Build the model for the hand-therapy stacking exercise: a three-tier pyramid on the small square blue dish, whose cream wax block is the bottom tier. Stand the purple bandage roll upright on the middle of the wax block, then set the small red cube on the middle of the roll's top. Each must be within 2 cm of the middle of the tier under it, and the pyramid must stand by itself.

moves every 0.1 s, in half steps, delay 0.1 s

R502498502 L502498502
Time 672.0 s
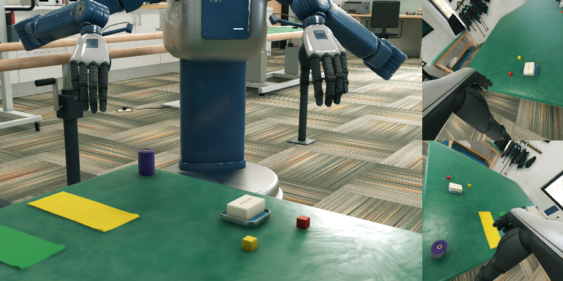C515 R422579648500600501514501401136t521485675i530648677m506649678r482650673l460647646e344536760 L576569633501600500485500599136t521515675i530351677m506351678r482350673l460353646e655555725

Li499500500m500502500
Li497500500m500528498r500515502l500503502
R500496502 Li495500500m500562479r500559491l502532509
Li494500499m502575446r502583458l508576494
Li495500500m503552440r504568425l510585454
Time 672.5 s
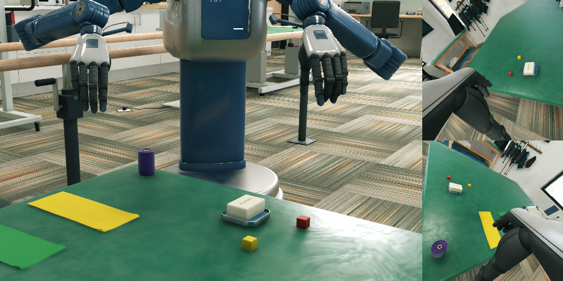C515 R422579648500600501514501401136t521485675i530648677m506649678r482650673l460647646e344536760 L576569634501600500485500599109t521516675i525354677m506417652r483414659l463395654e655555724

Lm502521459r503530440l506549435
Lr501505472l501512453
Lm501502491l501500483
Lm501500494r500500497l501500497
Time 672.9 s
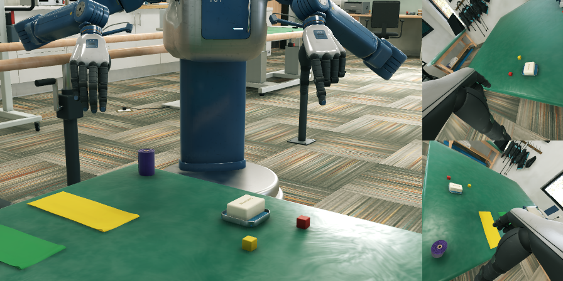C515 R422579648500600501514501401136t521485675i530648677m506649678r482650673l460647646e344536760 L576569633501600500485500599099t521516675i522352676m508438610r486444600l469445590e655555725

Lm500500496r500499495l500499496
Ll500499496
Lr500500497
hold
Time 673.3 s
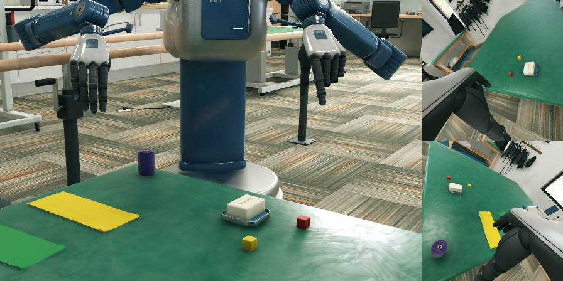C515 R422579648500600501514501401136t521485675i530648677m506649678r482650673l460647646e344536760 L576569633501600500485500599099t521516675i522352676m508438606r486443594l470445585e655555725

Lr500500499
hold
R504498503t500502501i500498501m500498500r500498500l500498501 L500500498t500498501i500509502
R509498506500504500500t500505501i500495501m500494500r500494500l500496502 L498506489498504498500t500494501i500513502
R515500507500508500500t500508501i500492501m500491500r500491500l500494503 L493516474499508496500t500491501i500514501
R524502511498514500500t500510501i500492500m500490500r500490500l500494503 L488528453497514493500t500489501i500511500
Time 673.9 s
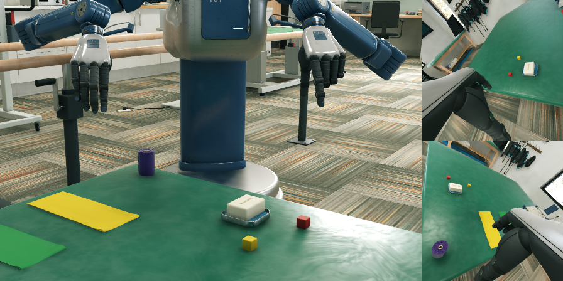C515 R424579649500600501511501401129t521490676i530638680m506643678r482643673l460643648e344536759 L576571631502600500488501599088t522511676i522365678m508438606r486443594l470445585e654555723

R532506514500518500500t500510500i500497498m500490500r500490500 L485538436498520491500t500489501i500510500
R541508518500520500500t500510500m500490500r500490500l501497502 L482546421496524489500i500510500
R545508519500522500500t500510500i500497499m500489500r500490500l501496502 L479552415494526489500i500510500
R551510522500526500500t500510500i500493500m500489500r500490500l500495502 L478554411492528488500t499499498i499510500
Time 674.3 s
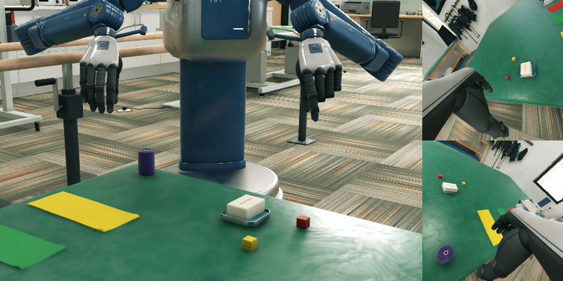C515 R432581652500600500496500400107t521503677i530634678m506630678r482630673l461637651e347541753 L572581615510599498505501600069t522499677i522379678m508438606r486443594l470445585e647555717

R553510522500528500500t500504500i500490500m500495500r500495500l500493503 L478554411492528488500t499495499i499510500
R555512522500528500500t500504500i500490500m500495500r500495500l500493503 L478554411492528488500t500492500i500511500e464496465
R555516522500528500500t500503500i500496500l500495502 L480554411492528488500t500490500i500505500e462494464
R555528522502528500500t500504500i500496500m500497500r500497500l500496501 L479554413492528488500t500489500i500505500e458496464
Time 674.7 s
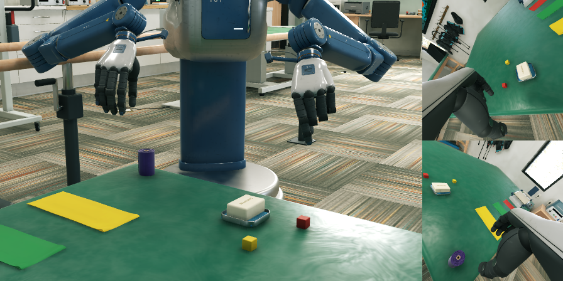C515 R443584656500600499475499403091t521510677i530623678m506622678r482622673l461627655e358557743 L568593595519598494526501597055t521491677i521391678m508438606r486443594l470445585e639553708

R553542522502526500500t500501500i500499500m500499500l500497500 L477554412492528490500t500489500e452496463
R545556519502522500500t500499500i500501500 L477556412490526490500t500489500e448496462
R538564515502516500500t499500500i501500500 L479554413490526490500t500489500
R526568511502512500500t500505500i500497500m500498500l499504498 L479558415492528488500t500499500i500504500m500500499r500500499l500500499
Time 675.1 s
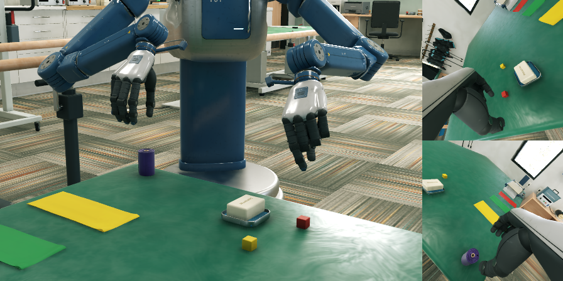C515 R452595659500600500459500409089t521511677i530622678m506621678r482621673l462619657e371572740 L563605576525596487544501590040t521477677i521393678m508438606r486443594l470445585e628551699

R519566508500508500500t500510500i500494500m500497500 L482558419492526490500t500501500i500501500m501500500r500499500
R511560506500506500500t500501500i500499500m500501500l499507498 L484558432491522492500t500499500r500499500
R505550505t500497500m500501500l499505498 L489554447491518492500t500496500i500501500r500499500l501500500
R504534503t500495500 L492542468i500499500m499500500r500501500
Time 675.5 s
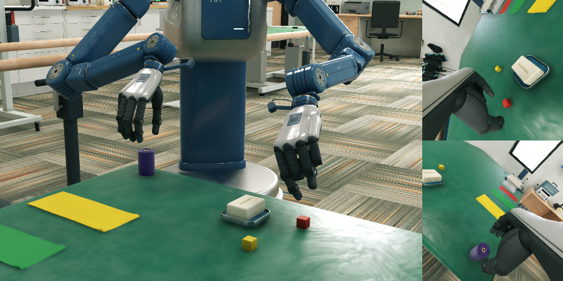C515 R455608660500600500455500411084t521515677i530619678m506620678r482621673l462621657e375577745 L560617561530593480558499581038t521476677i522394678m509438606r486442594l469445584e614549691

R502522502l498504499 L497528485494504499500t500498500r500501500
R502508502l498505499 L500512498
hold
Rl499504499 L502498502
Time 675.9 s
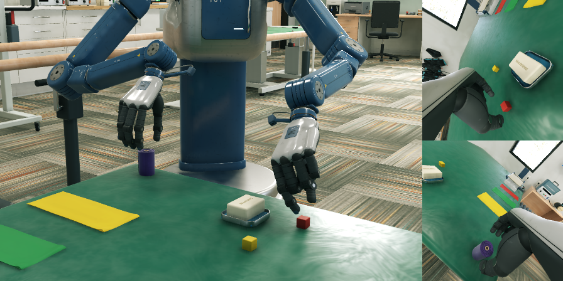C515 R455612660500600500455500411086t521513677i530620678m506620678r482621673l461624656e375578747 L559621558530593478560500580036t521474677i522394678m508438606r486443594l470445585e611550691

hold
Rl500503499
Rl500503499
R502496502 L502496502
hold
L502496502
L502496502
hold
Rm500499500r500499500
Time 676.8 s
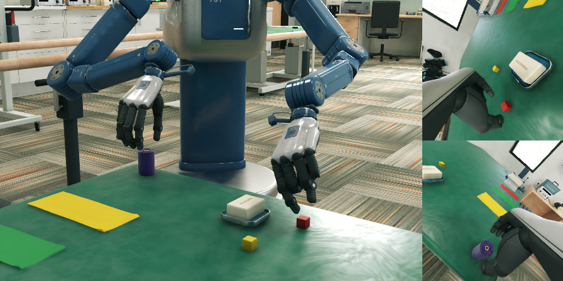C515 R455611660500600500455500411086t521513677i530620678m506620678r482621673l460627655e375578747 L559621558530593477560500580036t521474677i522393678m508438606r486443594l470445585e612550691

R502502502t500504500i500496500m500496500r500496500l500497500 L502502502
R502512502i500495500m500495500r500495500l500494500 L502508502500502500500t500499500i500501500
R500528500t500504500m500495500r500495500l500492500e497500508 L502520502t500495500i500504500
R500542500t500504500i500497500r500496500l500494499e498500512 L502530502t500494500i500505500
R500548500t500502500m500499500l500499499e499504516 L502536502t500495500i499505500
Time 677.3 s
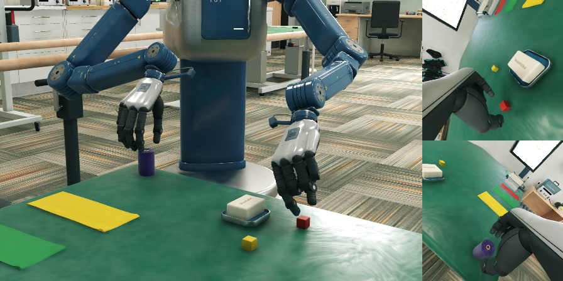C515 R455616660500600500455500411077t522517677i530615678m506615678r482616673l461618656e375578748 L559624558530593477560500580033t521471677i522396678m508439605r486443594l470445585e610551691

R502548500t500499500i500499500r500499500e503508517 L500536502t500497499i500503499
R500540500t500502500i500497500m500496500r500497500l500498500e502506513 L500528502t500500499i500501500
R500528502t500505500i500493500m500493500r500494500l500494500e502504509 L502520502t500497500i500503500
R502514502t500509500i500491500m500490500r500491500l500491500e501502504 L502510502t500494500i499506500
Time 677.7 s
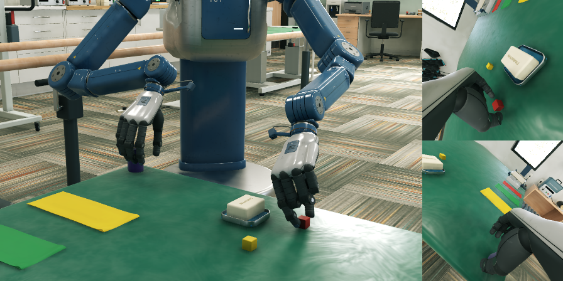C515 R455625660500600500455500411072t522519677i530612678m506612678r482612673l461616655e375579751 L559631558530593477560500580028t521468676i522398678m508439605r486443594l470445585e608553692

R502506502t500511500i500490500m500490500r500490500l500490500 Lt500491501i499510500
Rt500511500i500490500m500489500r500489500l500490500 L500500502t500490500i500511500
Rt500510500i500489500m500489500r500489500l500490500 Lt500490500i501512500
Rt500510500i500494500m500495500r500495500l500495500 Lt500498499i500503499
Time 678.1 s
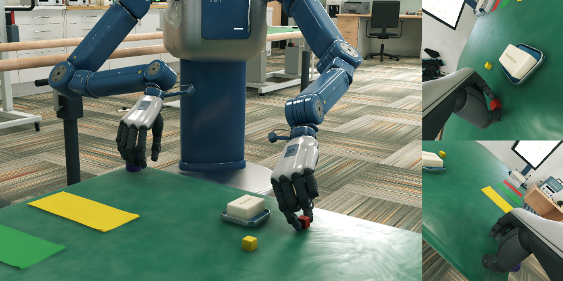C515 R455627660500600500455500411046t522532677i530599678m506598678r482599673l461603655e375579752 L559633558530593477560500580012t521457677i522409678m509439605r486443594l470445585e607554692

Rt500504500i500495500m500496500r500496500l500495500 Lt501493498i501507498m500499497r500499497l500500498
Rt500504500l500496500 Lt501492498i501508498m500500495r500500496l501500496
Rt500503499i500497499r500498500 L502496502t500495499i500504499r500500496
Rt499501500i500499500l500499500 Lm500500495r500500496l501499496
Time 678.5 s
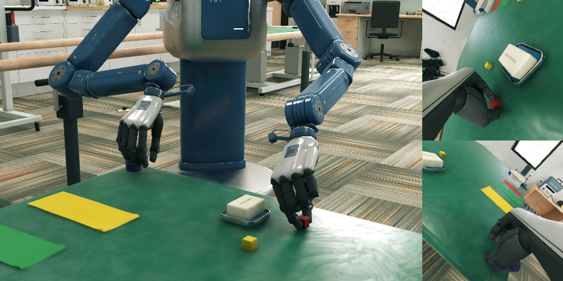C515 R455627660500600500455500411033t522539677i530593678m506593678r482594673l461597655e375579752 L559633558530593477560500580008t521455676i522413678m509438602r486443591l470444582e607554692

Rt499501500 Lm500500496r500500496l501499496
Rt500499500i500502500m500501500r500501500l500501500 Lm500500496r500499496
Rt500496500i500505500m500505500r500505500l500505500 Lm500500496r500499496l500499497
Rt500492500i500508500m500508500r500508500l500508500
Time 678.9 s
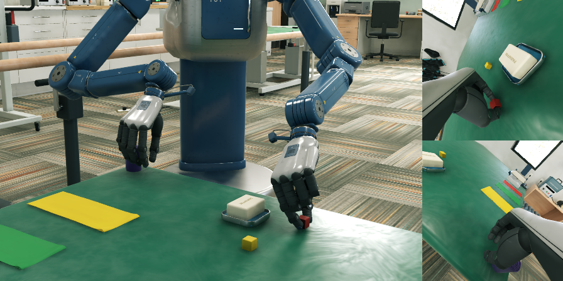C515 R455627660500600500455500411032t521540677i530593678m506593678r482594673l461597655e375579752 L559633558530593477560500580008t521455676i522412678m509438597r486443586l470443577e607554692

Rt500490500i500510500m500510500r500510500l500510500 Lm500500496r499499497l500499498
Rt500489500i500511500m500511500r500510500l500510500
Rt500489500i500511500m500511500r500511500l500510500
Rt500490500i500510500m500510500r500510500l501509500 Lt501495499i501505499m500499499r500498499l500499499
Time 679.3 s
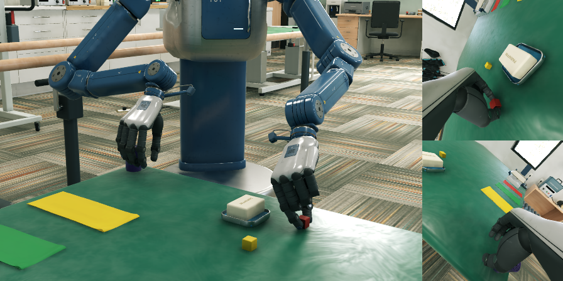C515 R455627660500600500455500411057t521527677i530606678m506606678r482606673l460609655e375579752 L559633558530593477560500580008t521455676i522412678m509438593r486442583l469442575e607554692

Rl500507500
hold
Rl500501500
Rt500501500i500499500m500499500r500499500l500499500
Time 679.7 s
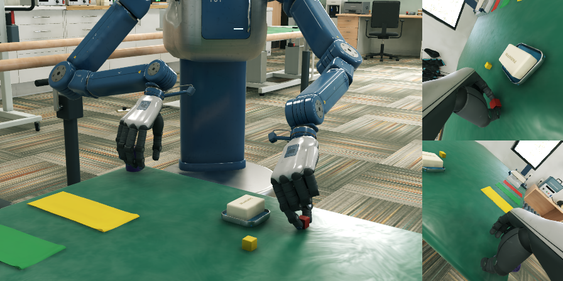C515 R455627660500600500455500411073t521519677i530614678m506614678r482615673l461618655e375579752 L559633558530593477560500580009t522455676i522412678m509437592r486440582l469441574e607554692

R499498508500500502500t500497500i500503500m500502500r500503500l500502500
R497496518501500504500t500494500i500506500m500506500r500506500l500506500
R491496527504500509500t500492500i500507500m500507500r500507500
R486496530506498511500l501504500
R483498527506498511500
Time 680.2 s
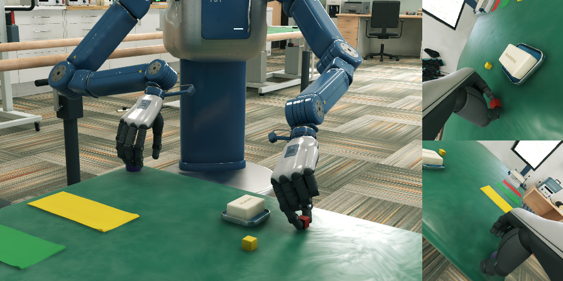C515 R453627664496600502455500411086t521513677i530620678m506620678r482621673l461623655e374578753 L559633558530593477560500580009t522455676i522412678m509437592r486440582l469441574e607554692

R480500523506498513500l500501500
R476502518508498514500
R475502516508498514500
R475502514508498514500
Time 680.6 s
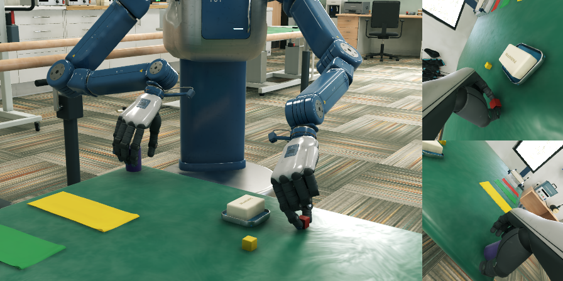C515 R448627669487599506457500410088t521511677i530621678m506621678r482621673l461625655e372577752 L559633558530593477560500580009t522455676i522412678m509437592r486440582l469441574e607554692

R479500512506498511500
R488498508
R497498504502500502500
hold
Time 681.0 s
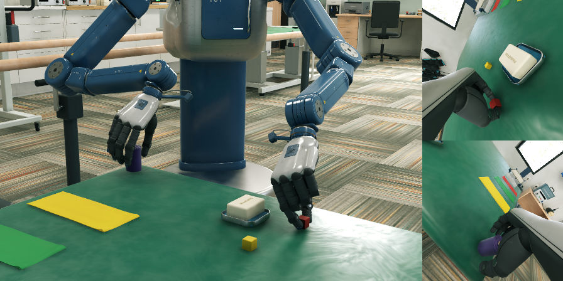C515 R444628671481598509458500409088t521511677i530621678m506621678r482621673l461625655e372576752 L559633558530593477560500580009t522455676i522412678m509437592r486440582l469441574e607554692

hold
Rt500502500i500498500m500497500r500498500l500498500
Rt500506500i500494500m500494500r500494500l500495500
R500498502t500509500i500491500m500491500r500491500l500492500
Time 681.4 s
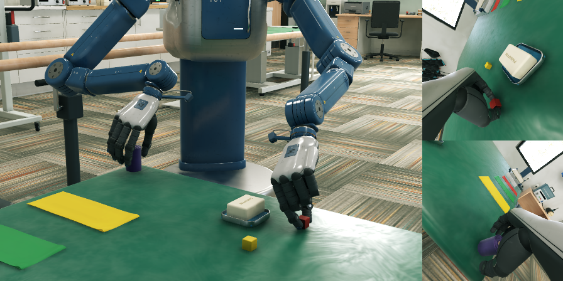C515 R444628671480598510457500410083t521514677i530618678m506618678r482619673l461622655e372576752 L559633558530593477560500580009t522455676i522412678m509437592r486440582l469441574e607554692

Rt500511500i500490500m500490500r500490500l500491500
Rt500511500i500490500m500489500r500490500l500490500
Rt500510500i500489500m500489500r500489500l500490500
Rt500509500i500489500m500489500r500489500l500490500
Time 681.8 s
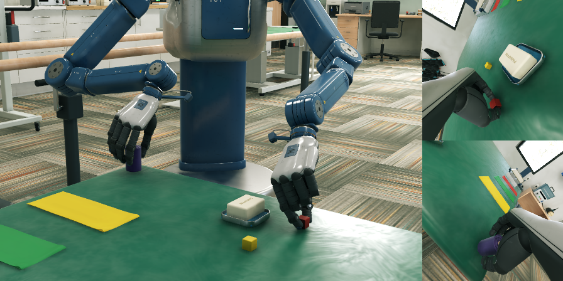C515 R444628671480598510457500410056t521527677i530605678m506604678r482606673l461609655e372576752 L559633558530593477560500580009t522455676i522412678m509437592r486440582l469441574e607554692

Rt500510500i500489500m500490500r500489500l500490500
Rt500510500i500495500m500494500r500495500l500490500
Rt500500499i500499499m500498499r500495500l500496500
Rt501505498i500497499m500497498r500496500l500496500
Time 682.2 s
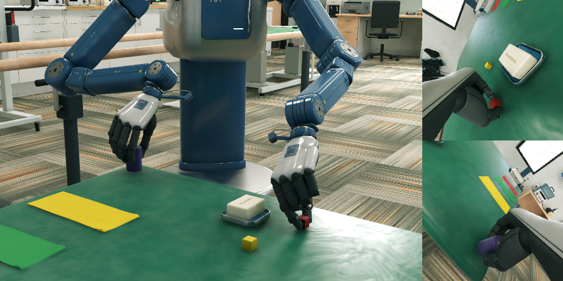C515 R444628671480598510457500410045t521531677i530598678m506598679r482596673l461597655e372576752 L559633558530593477560500580009t522455676i522412678m509437592r486440582l469441574e607554692

Rt501511497i500494498m500496498
Rt501515498i500493499m500496499
Rt500514498m500495499
Ri499493499r500499500l500499500
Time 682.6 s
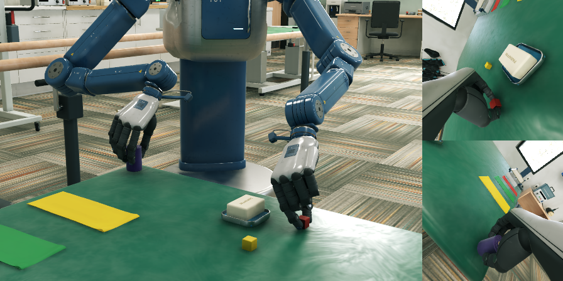C515 R444628671480598510457500410044t522533677i530597678m505598678r482592673l461595655e372576752 L559633558530593477560500580009t522455676i522412678m509437592r486440582l469441574e607554692

Rm500494498
hold
R504496499 L502496502
R510490490 L502492502
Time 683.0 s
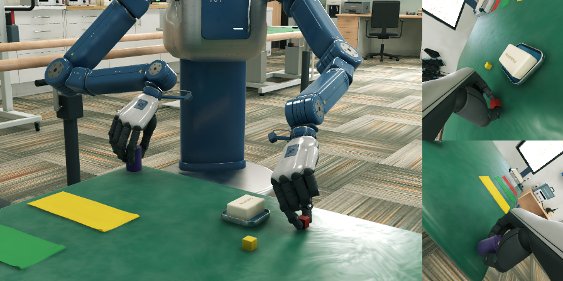C515 R444628671480598509457500410044t522533677i530597678m505598678r482591673l460594655e372576752 L559633558530593477560500580009t522455676i522412678m509437592r486440582l469441574e607554692

R520480477 L502486502
R536468462e538522448 L502480500
R548458448 L504474501
R559450434500498502500 L506468501
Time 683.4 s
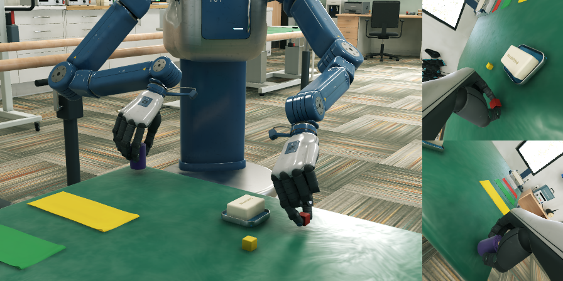C515 R451622663480598509457500410044t522533677i530597678m505598678r482591673l460594655e379580743 L560629558530593477560500580009t522455676i522412678m509437592r486440582l469441574e609553692

R564448426500494500500 L504460503
R569454423500490500500 L504454503
R569462421498486500500e564506416 L504448501
R572468420498480500500e556496419 L508442501e514474488
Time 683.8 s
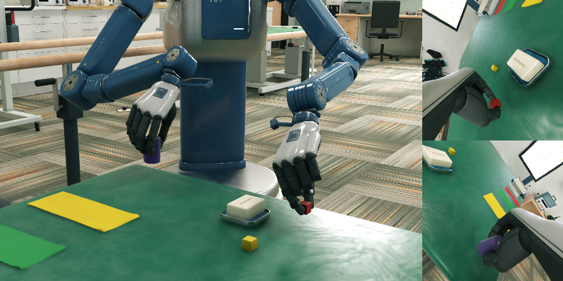C515 R464613646479597509463500407044t522533677i530597678m505598678r482591673l460594655e394584725 L561621558530593477560500580009t522455676i522412678m509437592r486440582l469441574e613551692

R572476418498476500500e550490428 L508440501t501493498i501507498m500500499r500499499
R572484418498470498500e546488437 L510440502502500500500t501492498i501508498m500500498r499499498l500500499
R574490418496466497500e539486442 L512442502t501490497i501510497
R574496418496464497500 L514442503502498500500t501489497i501511497
